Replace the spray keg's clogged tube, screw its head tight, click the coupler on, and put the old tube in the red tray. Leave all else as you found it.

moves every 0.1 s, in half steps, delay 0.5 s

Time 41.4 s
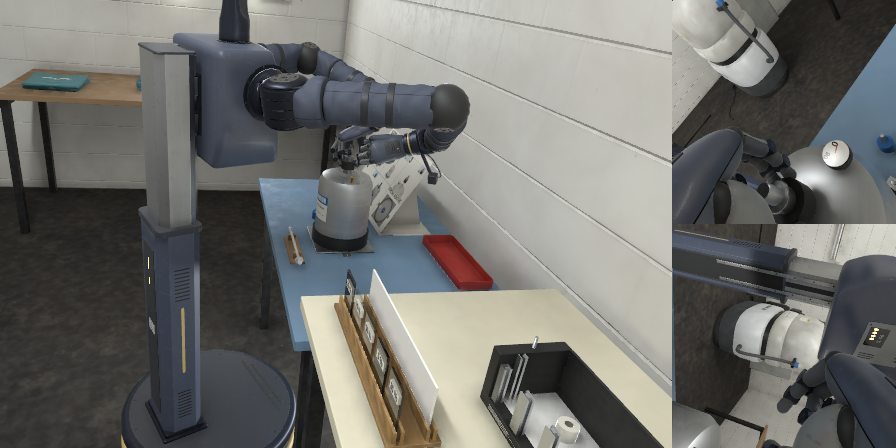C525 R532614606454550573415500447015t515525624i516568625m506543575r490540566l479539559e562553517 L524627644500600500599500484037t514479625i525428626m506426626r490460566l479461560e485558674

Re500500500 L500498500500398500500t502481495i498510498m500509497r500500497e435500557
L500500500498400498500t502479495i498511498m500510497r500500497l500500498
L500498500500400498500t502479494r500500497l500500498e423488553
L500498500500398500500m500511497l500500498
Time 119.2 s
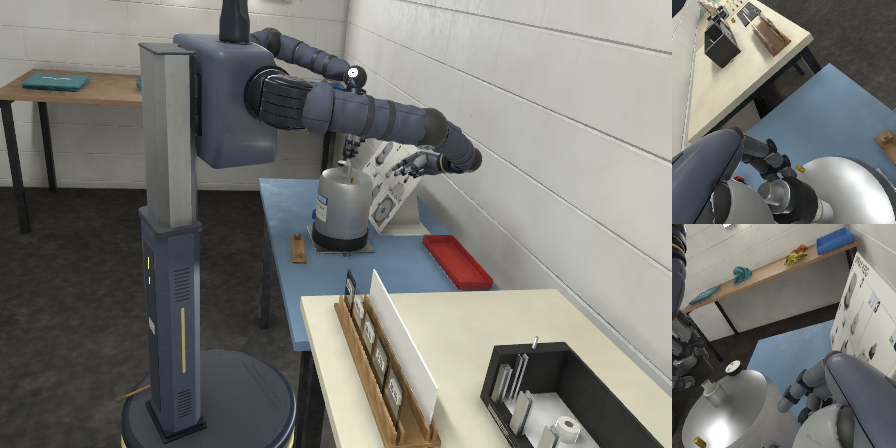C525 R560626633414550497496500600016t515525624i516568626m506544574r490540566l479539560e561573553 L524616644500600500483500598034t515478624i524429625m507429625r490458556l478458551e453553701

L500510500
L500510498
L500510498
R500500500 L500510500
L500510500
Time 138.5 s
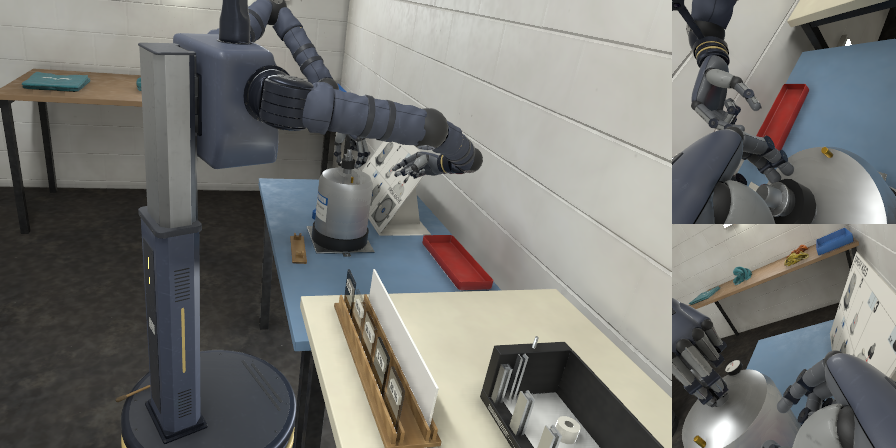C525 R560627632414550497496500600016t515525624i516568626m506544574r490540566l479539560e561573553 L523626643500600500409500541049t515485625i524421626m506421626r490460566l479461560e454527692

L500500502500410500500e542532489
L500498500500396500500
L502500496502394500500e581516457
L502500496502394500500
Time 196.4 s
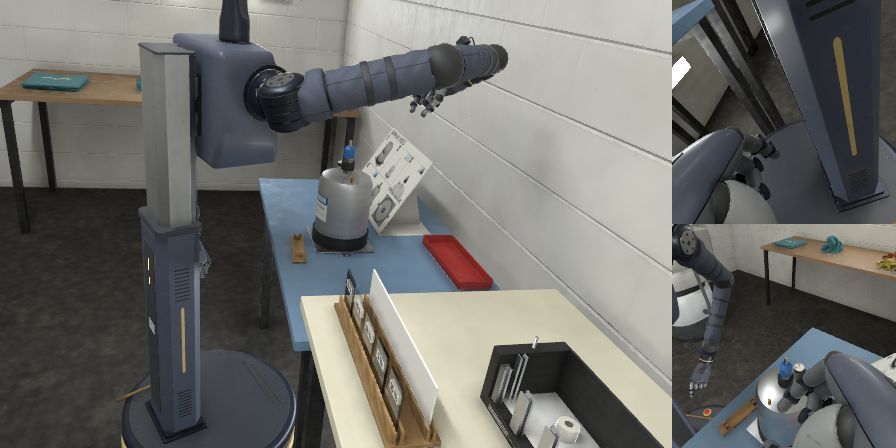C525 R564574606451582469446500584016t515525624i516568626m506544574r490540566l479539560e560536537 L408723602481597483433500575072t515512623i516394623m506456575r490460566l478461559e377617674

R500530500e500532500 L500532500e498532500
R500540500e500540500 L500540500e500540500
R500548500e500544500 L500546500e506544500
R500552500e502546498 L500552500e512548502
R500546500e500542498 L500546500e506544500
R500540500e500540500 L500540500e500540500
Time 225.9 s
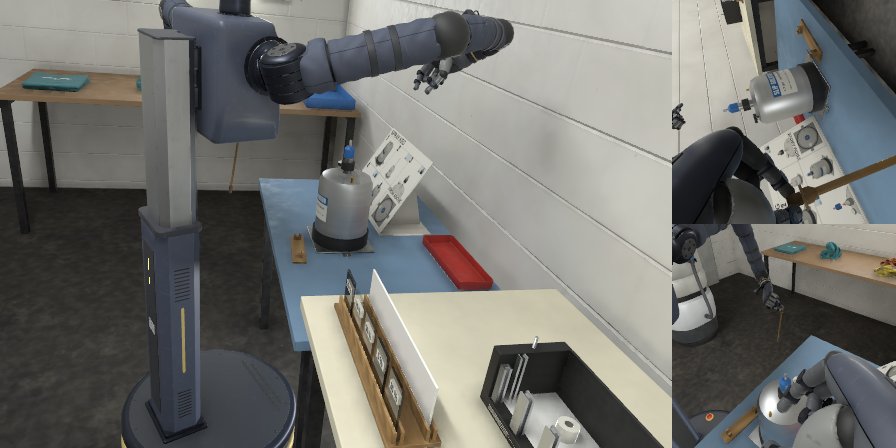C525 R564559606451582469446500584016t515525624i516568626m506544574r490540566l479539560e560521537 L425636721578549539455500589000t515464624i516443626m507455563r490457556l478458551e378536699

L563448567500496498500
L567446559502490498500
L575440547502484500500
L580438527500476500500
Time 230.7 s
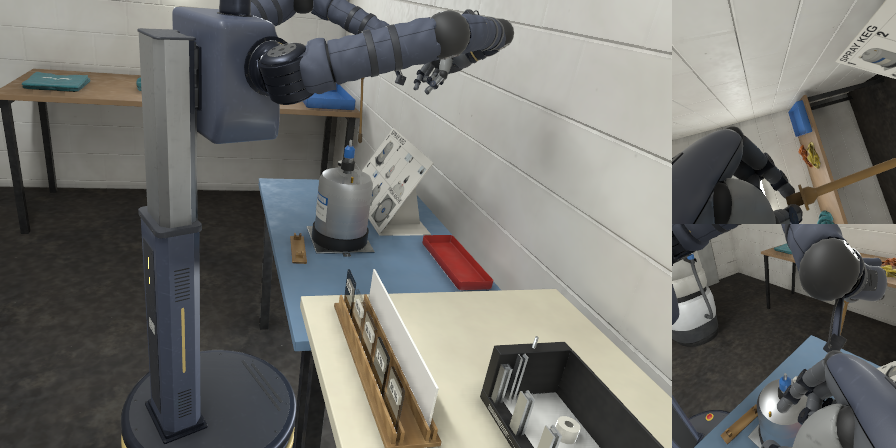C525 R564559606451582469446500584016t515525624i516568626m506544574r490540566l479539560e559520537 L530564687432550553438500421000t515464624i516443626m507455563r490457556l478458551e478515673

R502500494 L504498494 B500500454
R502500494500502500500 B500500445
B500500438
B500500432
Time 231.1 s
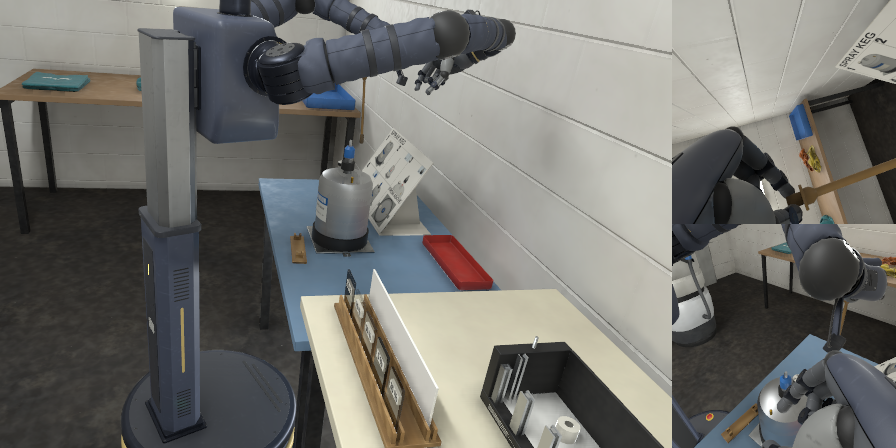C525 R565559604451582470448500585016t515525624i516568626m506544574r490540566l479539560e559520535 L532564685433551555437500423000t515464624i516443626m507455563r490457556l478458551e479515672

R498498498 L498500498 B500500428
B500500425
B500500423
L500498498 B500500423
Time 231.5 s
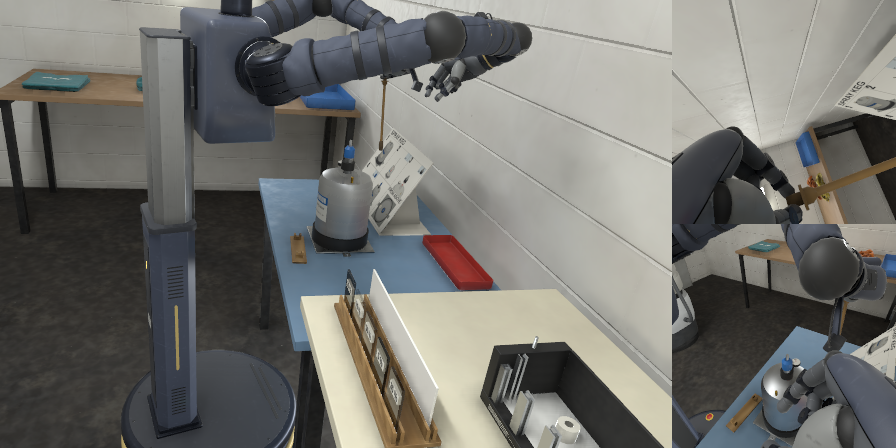C525 R568559586447582477460500592016t515525624i516568626m506544574r490540566l479539560e553520519 L546564671441551563427500432000t515464624i516443626m507455563r490457556l478458551e493515665

R498500500 B500500426
B500500430
B500500435
L498500504 B500500442
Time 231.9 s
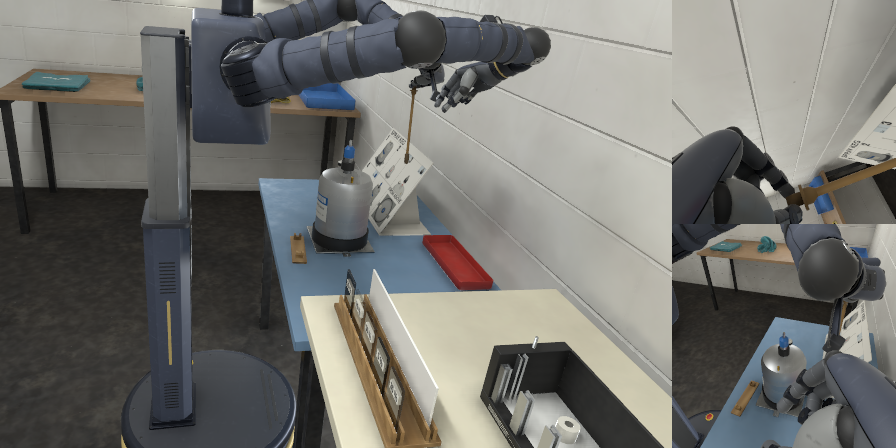C525 R568559552443582491484500599016t515525624i516568626m506544574r490540566l479539560e539520494 L568564640458550576412500452000t515464624i516443626m507455563r490457556l478458551e512515650

B500500451
B500500460
R500500504 L500500504 B500500471
L500500506 B500500482
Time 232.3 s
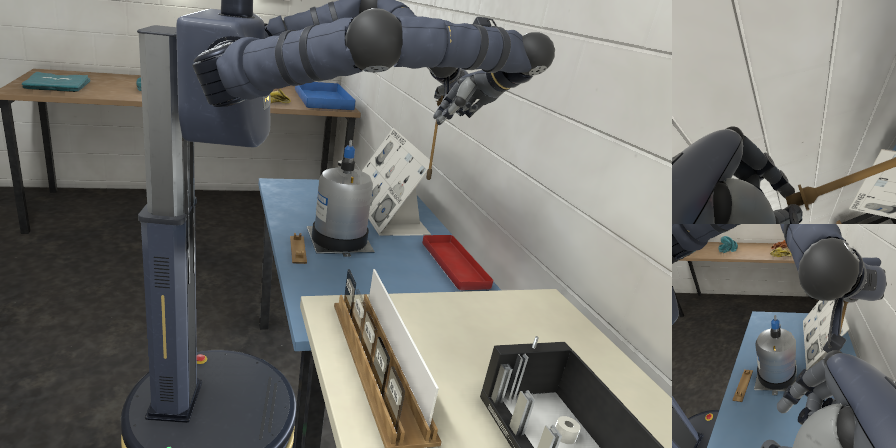C525 R562559526442582502504500600016t515525624i516568626m506544574r490540566l479539560e519520472 L579564612474550583405500470000t515464624i516443626m507455563r490457556l478458551e528515630

R502498506
L500500506
hold
hold
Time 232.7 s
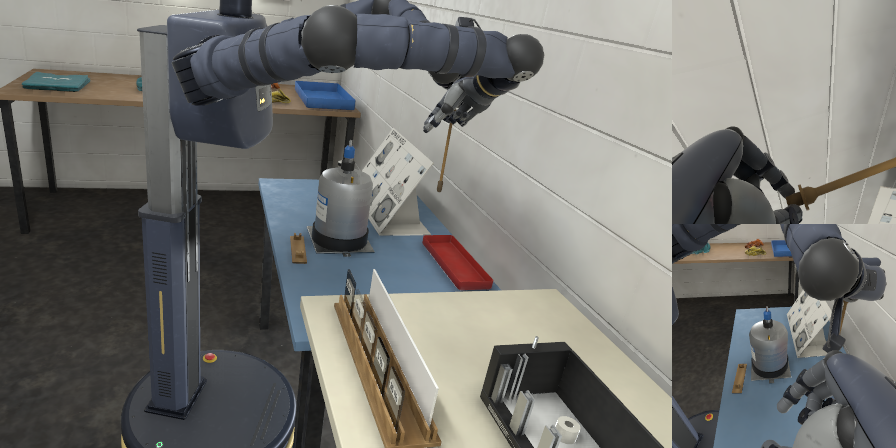C525 R552559505444582512521500598016t515525624i516568626m506544574r490540566l479539560e502520460 L584564587489550586401500487000t515464624i516443626m507455563r490457556l478458551e536515615

hold
hold
L512512510498498500500
L528528524498494500500t503486496i503515494
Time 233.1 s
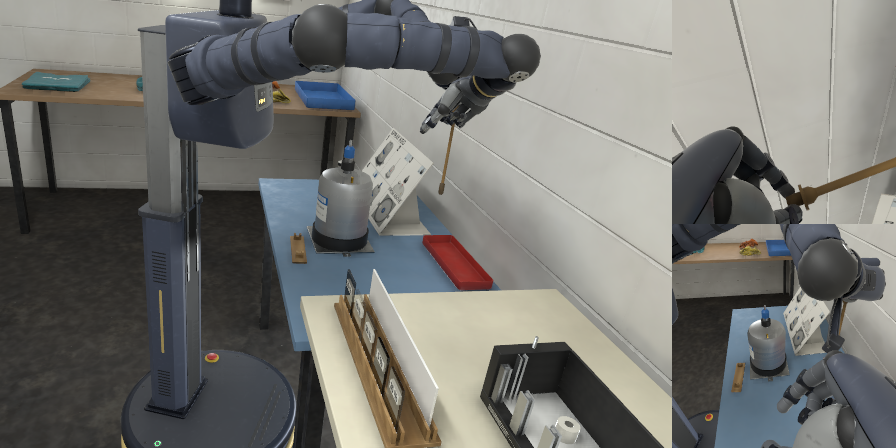C525 R551559504444582513523500597016t515525624i516568626m506544574r490540566l479539560e499520459 L584564585490550586401500489000t515464624i516443626m507455563r490457556l478458551e538515612

L547546539496492500500
L559558547494490500500
L561566549492490498500
L559568547492490496500
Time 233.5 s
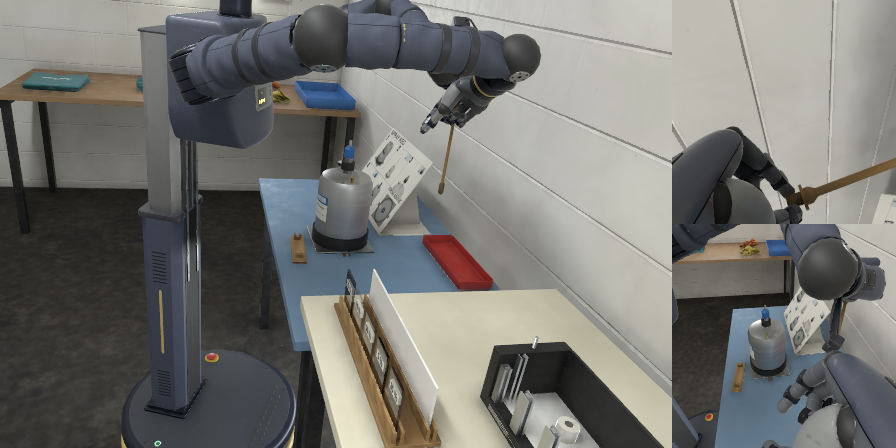C525 R551559503444582513523500597016t515525624i516568626m506544574r490540566l479539560e499520459 L584564585490551586401500489000t515464624i516443626m507455563r490457556l478458551e538515613

L553572545490490496500e512546508
L549574541488490496500
L545572535486492496500
L538572531486492496500
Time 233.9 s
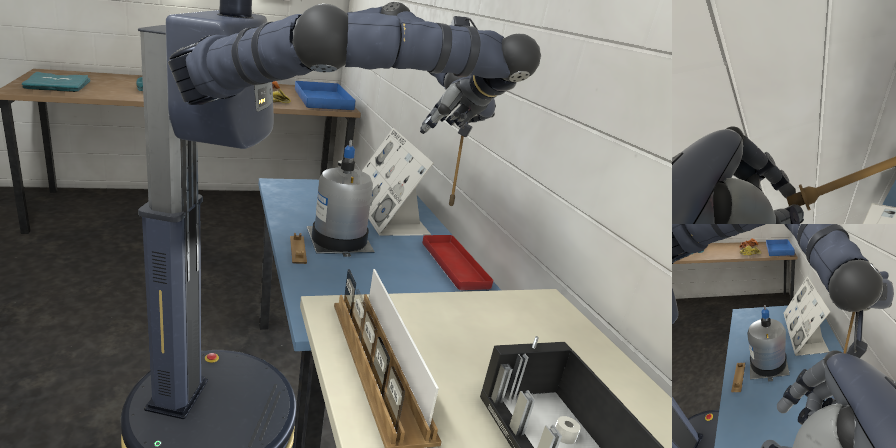C525 R551559504444582513523500597016t515525624i516568626m506544574r490540566l479539560e499520459 L595575593484554583402499481001t516465625i517443625m507455563r490457556l478458551e541522615

L532572529486494494500
L530572528486494492500e504556512
L528574524484494492500
L524576522484494494500
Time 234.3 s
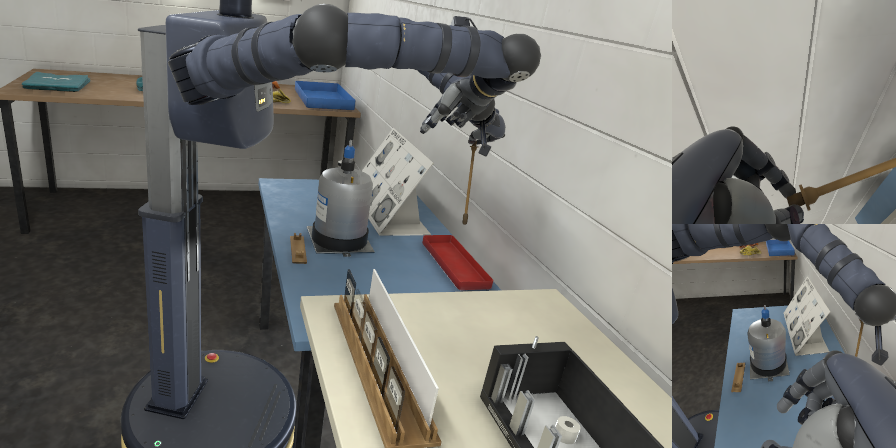C525 R551559504444582513523500597016t515525624i516568626m506544574r490540566l479539560e499520459 L607592603479560577404500473001t516465625i517443625m507455563r490457556l478458551e544533617

L518564518486494494500
L514548514488496494500
L508524508
hold
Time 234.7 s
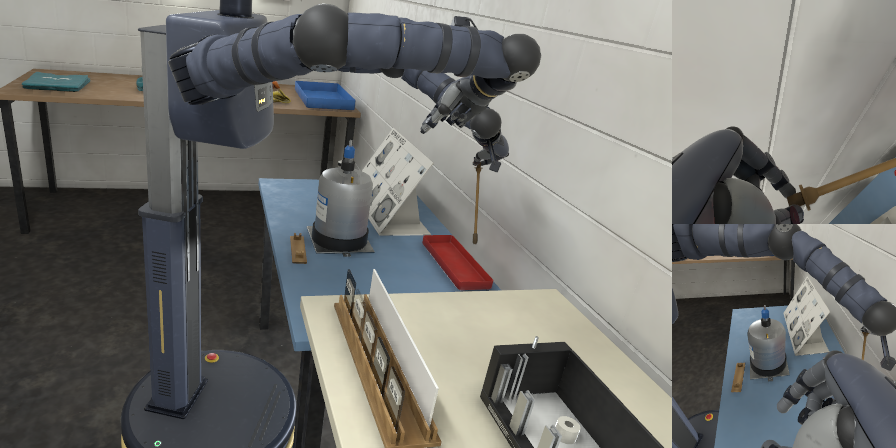C525 R551559504444582513523500597016t515525624i516568626m506544574r490540566l479539560e499520459 L614608609477569568405500468001t516465625i517443625m507455563r490457556l478458551e545545618

hold
hold
hold
hold
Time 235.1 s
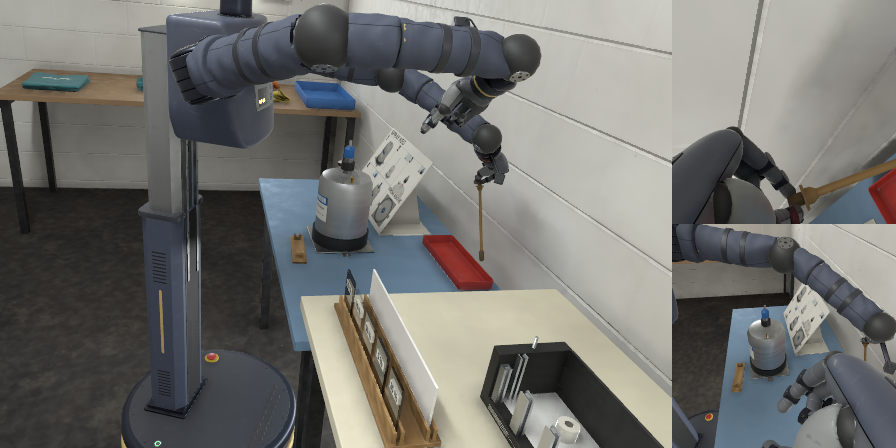C525 R551559504444582513523500597016t515525624i516568626m506544574r490540566l479539560e499520459 L618621612477576560407500464001t516465625i517443625m507455563r490457556l478458551e545555618

L500498498
hold
hold
hold
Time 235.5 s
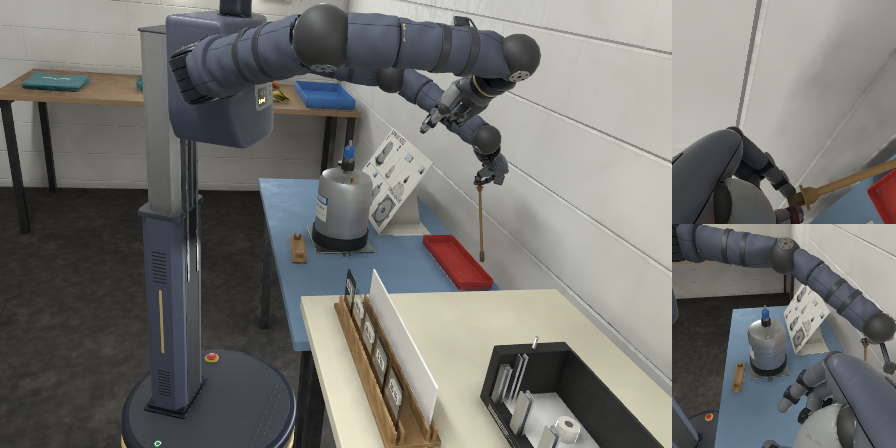C525 R551559504444582513523500597016t515525624i516568626m506544574r490540566l479539560e499520459 L618621612477576560407500464001t516465625i517443625m507455563r490457556l478458551e545555618

L498518498492500498500
L494538496486502494500
L492552500482504492500
L492556506480504492500
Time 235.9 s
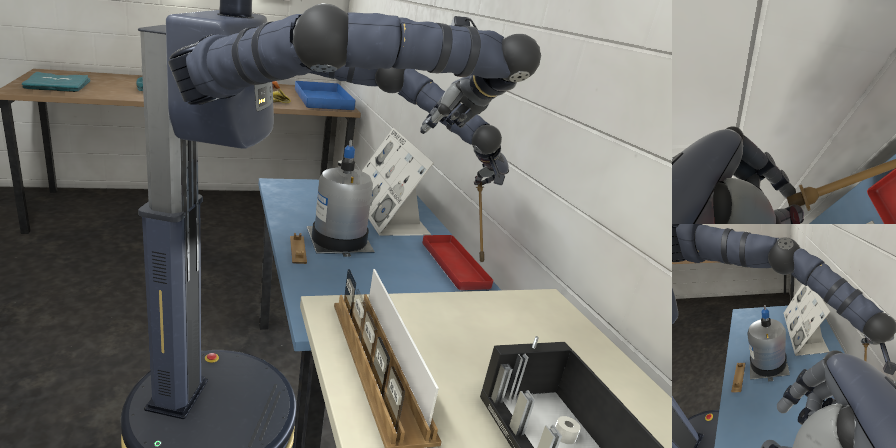C525 R551559504444582513523500597016t515525624i516568626m506544574r490540566l479539560e499520459 L618621612477576560407500464001t516465625i517443625m507455563r490457556l478458551e545555618

L488554518478502492500e497508552
L486550530478500492500e493506562
L485546540478500492500e489506570
L483540544476500490500
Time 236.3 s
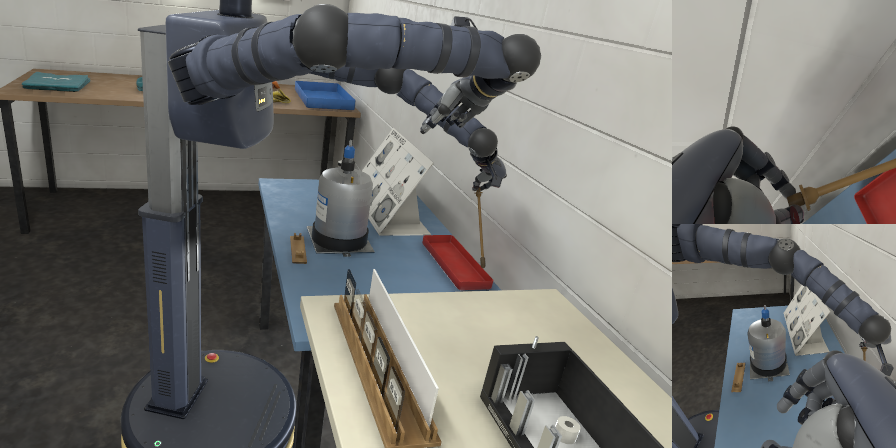C525 R551559504444582513523500597016t515525624i516568626m506544574r490540566l479539560e499520459 L618625611479580556406500465001t516465625i517443625m507455563r490457556l478458551e544556621

L483536546474500490500
L483538548474500490500t502485495i501514495
L481546550476500490500
L481554550478500492500
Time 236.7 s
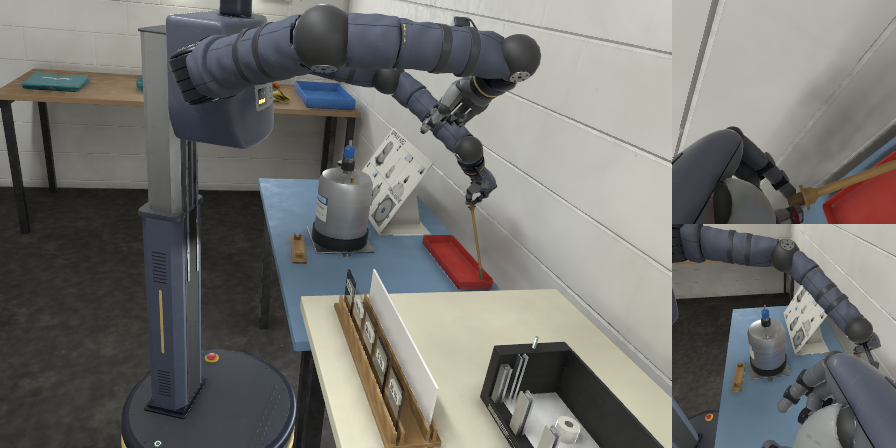C525 R551559504444582513523500597016t515525624i516568626m506544574r490540566l479539560e499520459 L615639615485590541406500467001t516465625i517443625m507455563r490457556l478458551e544559632

L483558548482500494500e477522542
L483562544484500494500e480524530
L485562538486500494500
L487560534488500496500
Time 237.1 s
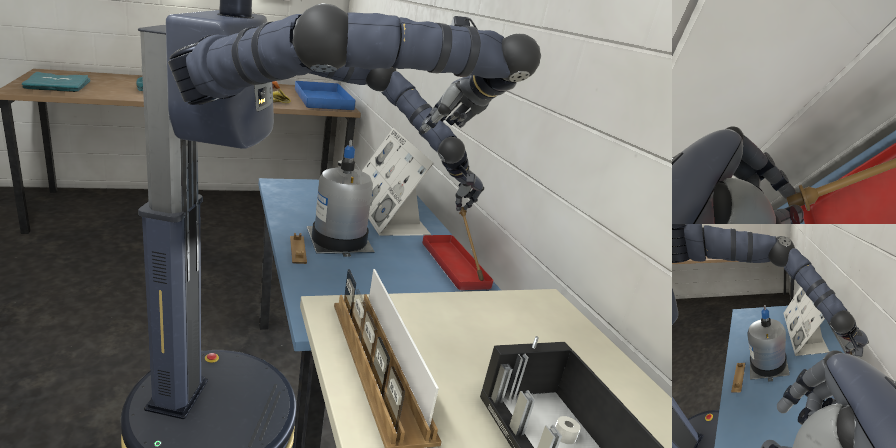C525 R551559504444582513523500597016t515525624i516568626m506544574r490540566l479539560e499520459 L612648625492597524406500467001t516465625i516443626m507455563r490457556l478458551e540560649

L488562528488500496500
L490562524488500494500
L494554518490500494500
L496544514492500496500
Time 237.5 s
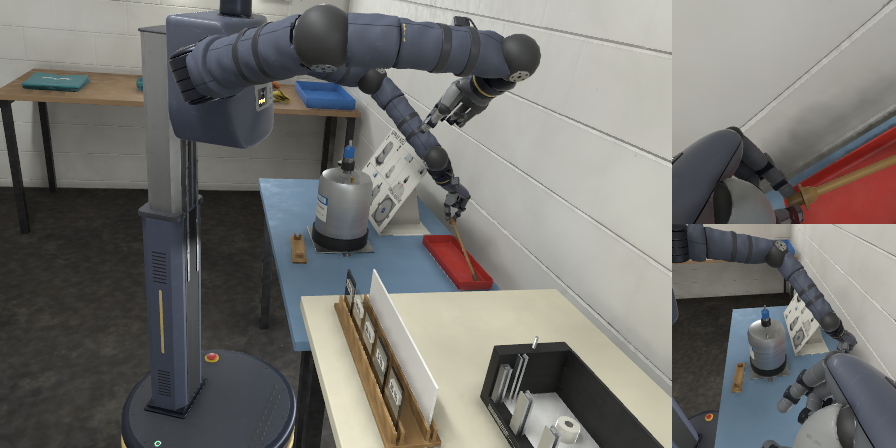C525 R551559504444582513523500597016t515525624i516568626m506544574r490540566l479539560e499520459 L609660634496599512406500467001t516465625i516443626m507455563r490457556l478458551e534565660

L496542510494500498500
L496542508494498498500e496526484
L496540506494500496500e496526484
L498534506494500496500
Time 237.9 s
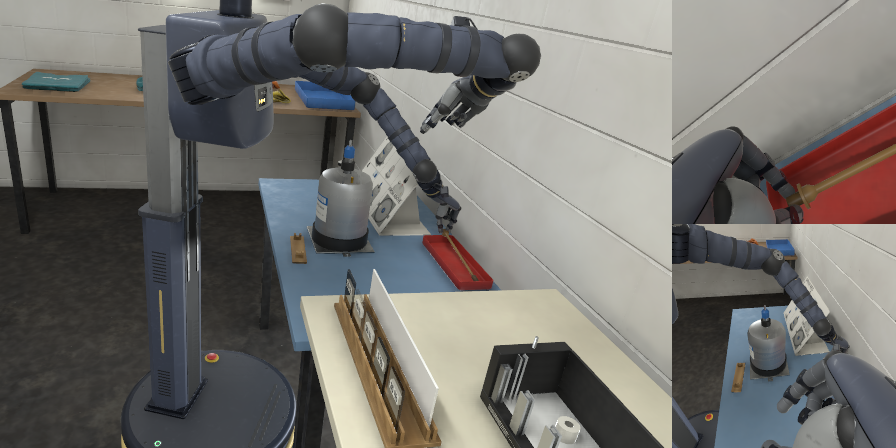C525 R551559504444582513523500597016t515525624i516568626m506544574r490540566l479539560e499520459 L606674640499600502406500467001t516465625i516443626m507455563r490457556l478458551e530574662

L498522504
hold
hold
hold
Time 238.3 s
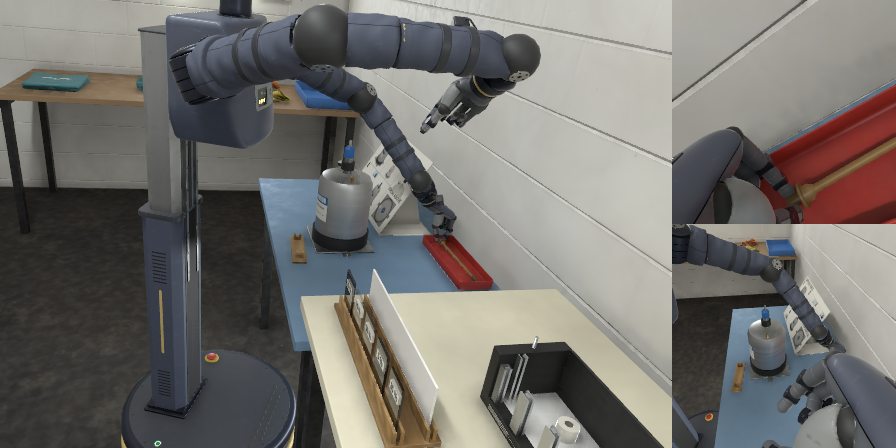C525 R551559504444582513523500597016t515525624i516568626m506544574r490540566l479539560e499520459 L606685642501600496406500466001t516465625i516443626m507455563r490457556l478458551e529580659

Lt501492498i501507498
L500498500t500499500i500501500
Lt500502500i500499500
Lt500503500i500498500
Lt500504499i499497499
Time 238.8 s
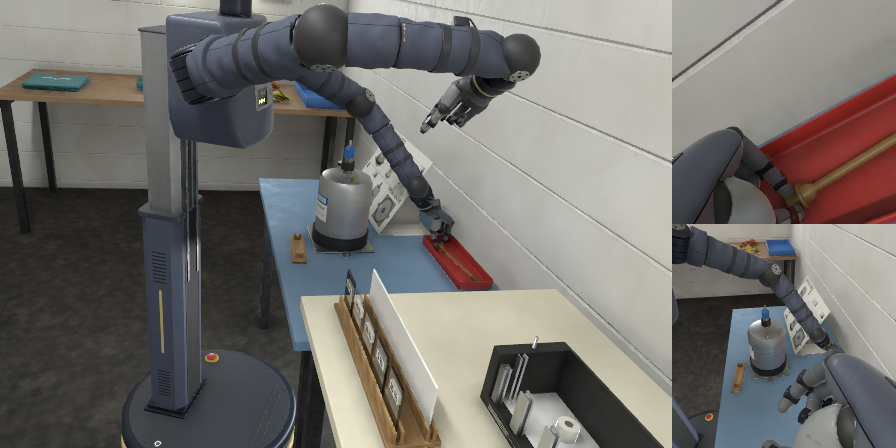C525 R551559504444582513523500597016t515525624i516568626m506544574r490540566l479539560e499520459 L605689643502600493406500467001t516465625i516443626m507455563r490457556l478458551e528584657

Lt500507499i499492499m500500502r500501502l500501501
Lt500507500i499491500m500503504r500502504l501503503
Lm500500505r500501503l501502506
Li500497500m500502505r500501506l500500504
Lm499500507l500500503
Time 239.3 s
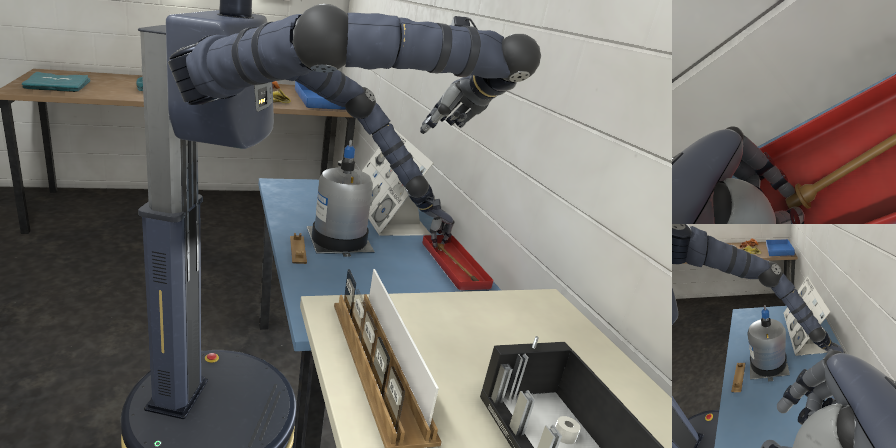C525 R551559504444582513523500597016t515525624i516568626m506544574r490540566l479539560e499520459 L605689643502600494406500466004t515467625i516441626m507455563r490457556l478458551e528584658

Lr500501505l500500502
Lr500500502
Lm500499502r500500502l500500502
L500498500
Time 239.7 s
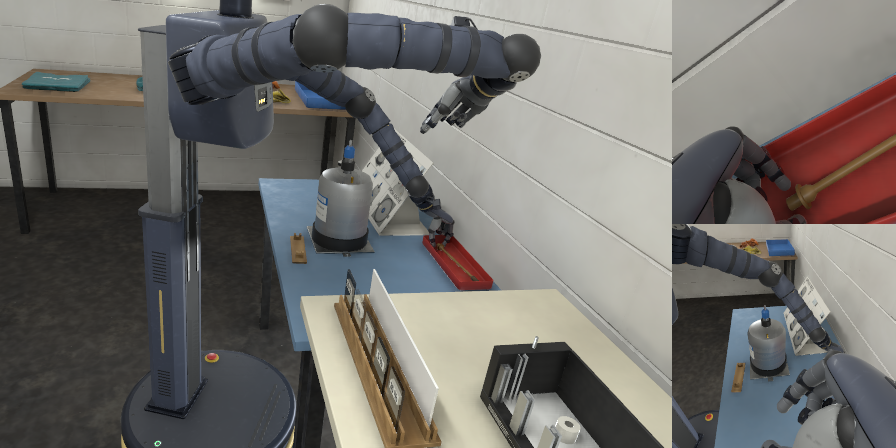C525 R551559504444582513523500597016t515525624i516568626m506544574r490540566l479539560e499520459 L605689643502600494406500466014t515474624i515433625m507457566r490459559l478460553e528584658

L500488498
L498474496502500500500l501501501
L498454492504500502500
L498434488506500504500
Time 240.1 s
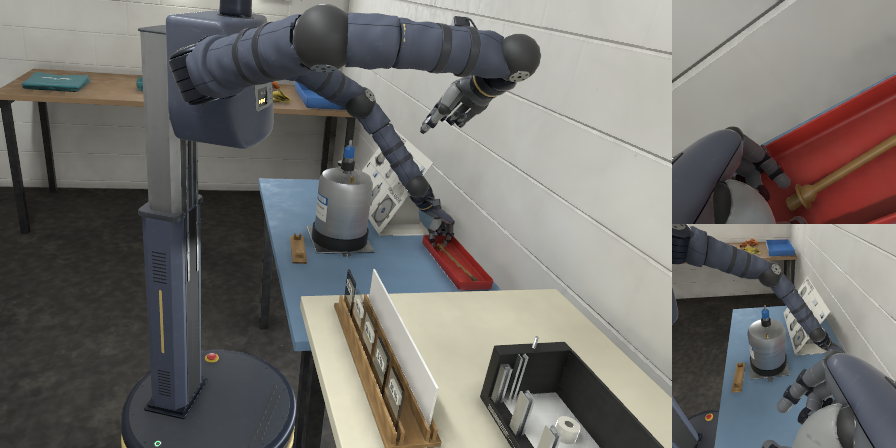C525 R551559504444582513523500597016t515525624i516568626m506544574r490540566l479539560e499520459 L605689643502600494406500466016t515475625i515431625m506457573r490460565l478460558e528584658

L496424480506502504500e508444528
L490424470506504502500e504446526
L481428456504506502500e502454522
L475432440502508502500e502460516
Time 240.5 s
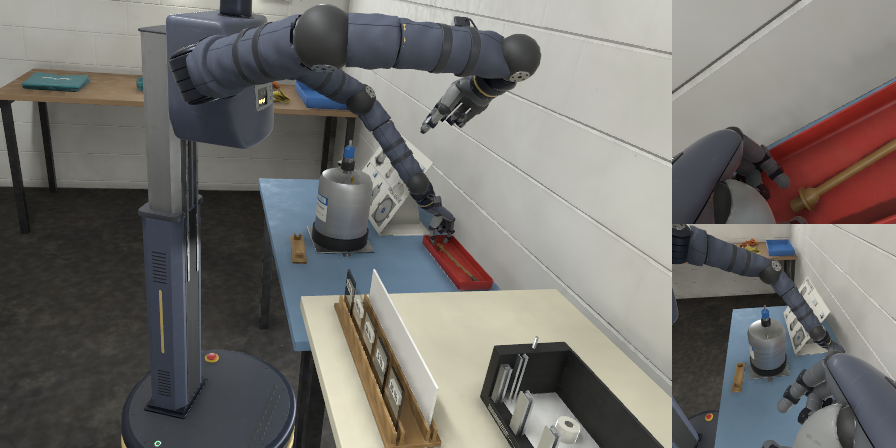C525 R551559504444582513523500597016t515525624i516568626m506544574r490540566l479539560e499520459 L605685642502600495406500466016t515475625i515431625m506456574r490460566l479461559e528582660

L471438432502510502500e502466510
L469440428500512500500e502468508
L467440427500512500500
L467442427500512502500
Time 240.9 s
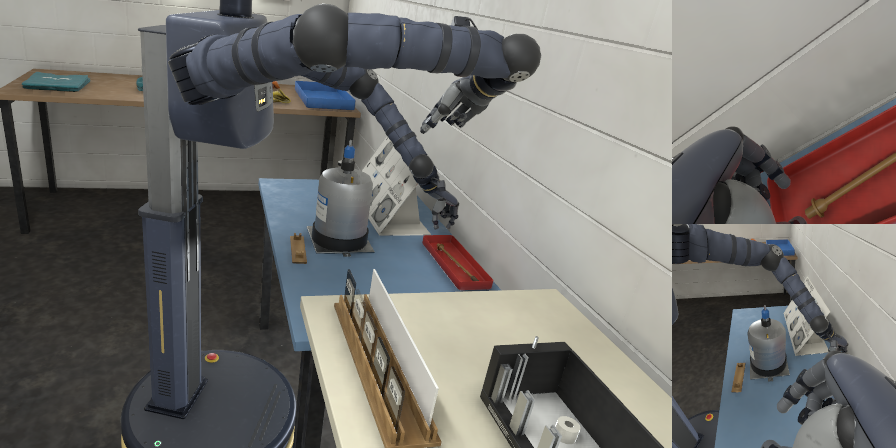C525 R551559504444582513523500597016t515525624i516568626m506544574r490540566l479539560e499520459 L604670638501600499405500468016t515475625i515431625m506456574r490460566l479461560e529571666

L469442426500512502500
L469442428500512502500
L467442429500512502500e514472486
L469442428500512500500e516472482
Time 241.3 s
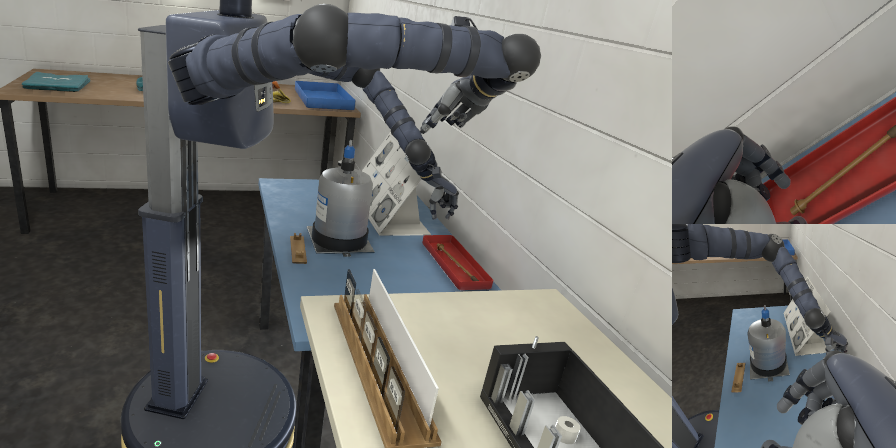C525 R551559504444582513523500597016t515525624i516568626m506544574r490540566l479539560e499520459 L597654622501600500403501476016t515475625i515431625m506456574r490460566l479461560e529563669

L473450436500510500500e516480478
L477460450500508500500e512482484
L486476470
L494490486498502502500
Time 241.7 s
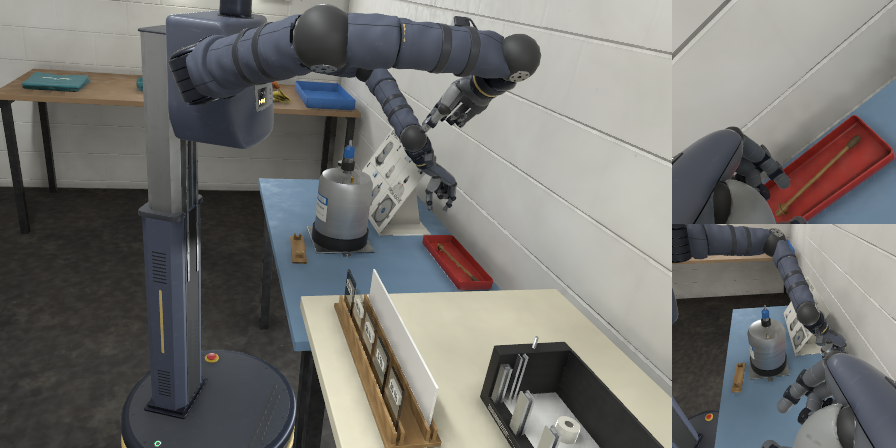C525 R551559504444582513523500597016t515525624i516568626m506544574r490540566l479539560e499521459 L590643608500600500401500484016t515475625i515431625m506456574r490460566l479461560e531558668

hold
L500500502500500500500
L500500502
hold
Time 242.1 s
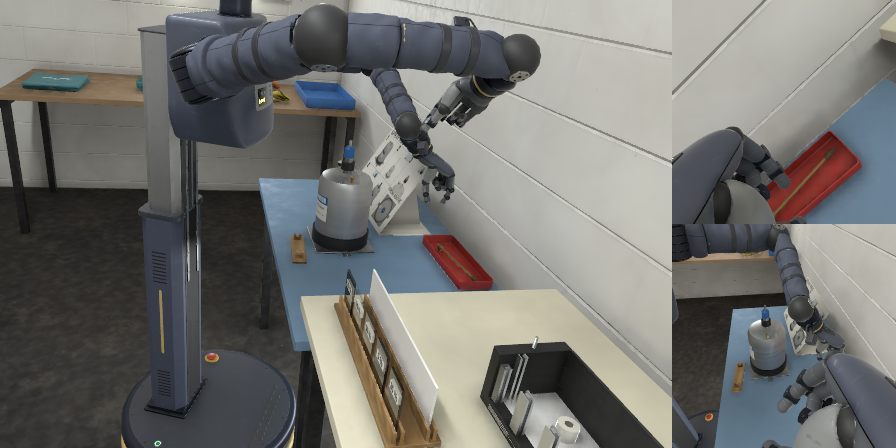C525 R551559504444582513523500597016t515525624i516568626m506544574r490540566l479539560e499520459 L584631594501600501400501492016t515475625i515431625m506456574r490460566l479461560e534553664

hold
hold
hold
hold
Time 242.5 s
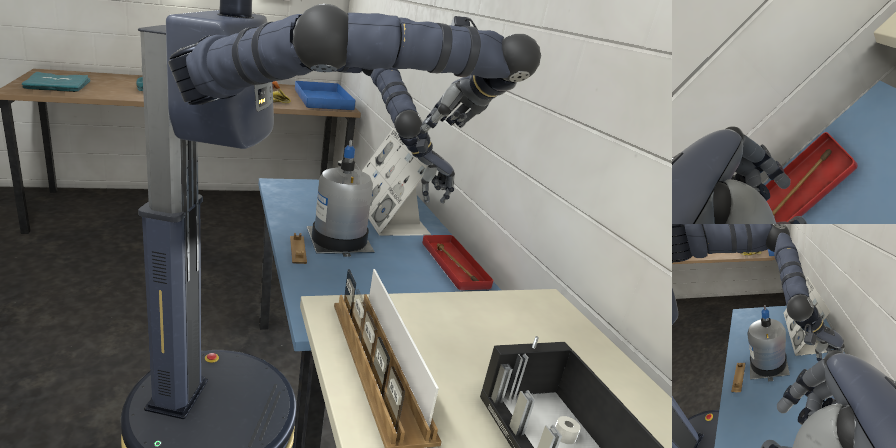C525 R551559504444582513523500597016t515525624i516568626m506544574r490540566l479539560e499520459 L583630593500600500400500492016t515475625i515431625m506456574r490460566l479461560e534552663

hold
hold
hold
hold
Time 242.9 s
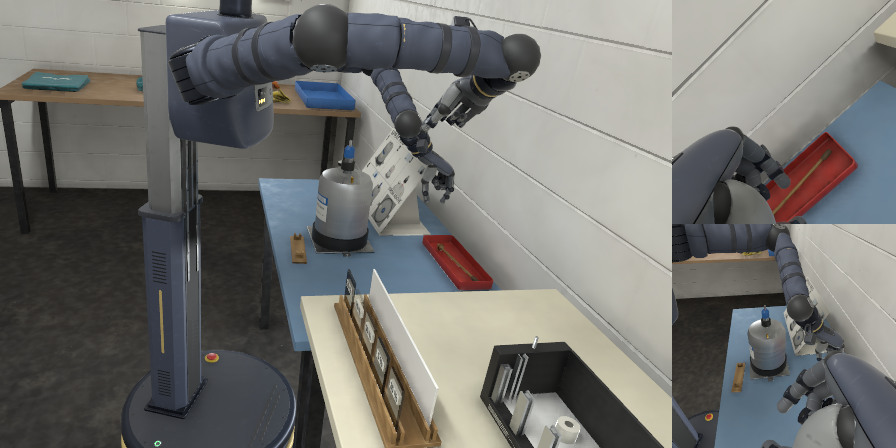C525 R551559504444582513523500597016t515525624i516568626m506544574r490540566l479539560e499520459 L583630593500600500400500492016t515475625i515431625m506456574r490460566l479461560e534552663

hold
hold
hold
hold
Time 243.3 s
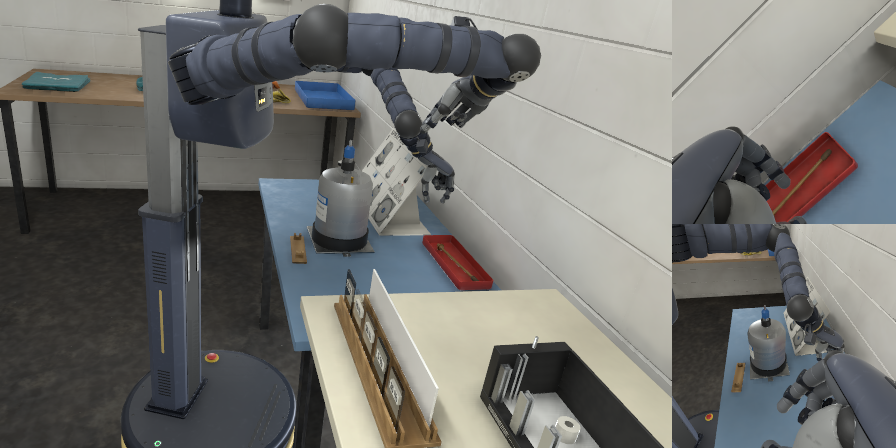C525 R551559504444582513523500597016t515525624i516568626m506544574r490540566l479539560e499520459 L583630593500600500400500492016t515475625i515431625m506456574r490460566l479461560e534552663

done
